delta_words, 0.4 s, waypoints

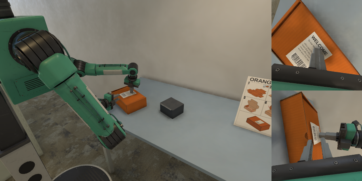R -182 608 1004, 54 19 82, 18 -98 11, 22. L -84 618 1090, -14 96 22, 93 21 -30, 0. Base. Camera 712, -4 49 87, 100 8 0

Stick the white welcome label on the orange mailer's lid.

R left 29 up 27 near 43 tipaway 0 open 8 L left 27 up 13 near 16 B500500500
